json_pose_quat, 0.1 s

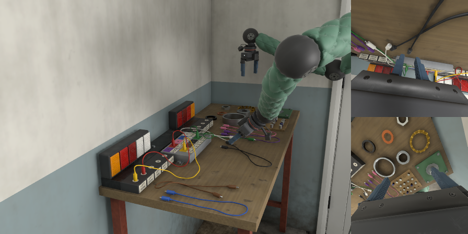R 887 5 256, 0 0 -100, 0 -100 0, 110. L 609 497 51, 69 18 -70, -26 97 0, 28. Camera -274 1626 604, 71 -64 -30, -67 -74 -3
{"right": {"position": [0.887, 0.005, 0.256], "rotation": [0.001, 1.000, 0.000, -0.001], "gripper": 0.110}, "left": {"position": [0.609, 0.497, 0.051], "rotation": [0.381, -0.121, 0.915, 0.049], "gripper": 0.028}}

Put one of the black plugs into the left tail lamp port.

{"right": {"rotation": [0.002, 1.000, 0.000, -0.001]}, "left": {"position": [0.612, 0.498, 0.049], "rotation": [0.381, -0.122, 0.915, 0.048]}}
